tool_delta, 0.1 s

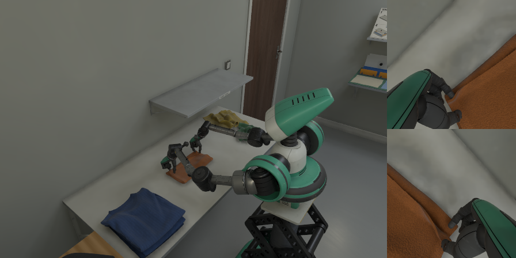R 4 1133 1530, 18 98 -10, -83 21 52, 13, tips 15 27 124, 15 66 125, 6 44 70, -10 40 63, -21 40 57. L -157 1131 1326, 15 98 -14, 71 -20 -68, 12, tips 15 -28 124, 16 -67 125, 6 -43 70, -10 -40 62, -22 -40 56. Base. Camera 1170, -1 53 85, 100 2 0

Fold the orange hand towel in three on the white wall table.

R500504499498500500509t500495500i500506500m500500502r500500503l500500501 L500496499502500500509t500506500i499494500m500500502r500500502l501501503 B500500500
